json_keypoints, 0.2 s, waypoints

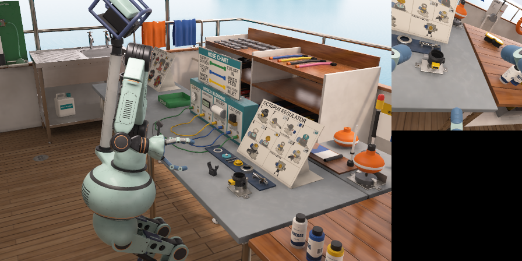R 44 -350 230, 93 -28 -22, -31 -94 -11, 116, tips 0 -67 146, 57 33 146, -57 33 146. Base. Camera -593 -1580 883, 45 81 -38, 88 -48 0
{"arm": {"points": [-68.4, -316.5, 255.8, 64.8, -286.1, 237.3, 22.8, -414.2, 222.0], "thumb": [0.0, -66.6, 146.3], "index": [56.7, 32.7, 146.5], "middle": [-56.7, 32.7, 146.5]}, "base": [0.0, 0.0, 0.000]}

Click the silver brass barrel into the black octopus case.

{"arm": {"points": [-10.4, -352.3, 262.6, 113.6, -325.1, 241.7, 83.7, -391.7, 184.2], "thumb": [0.0, -50.3, 146.5], "index": [34.3, 19.7, 146.6], "middle": [-34.3, 19.7, 146.6]}, "base": [-0.5, 0.0, 0.000]}
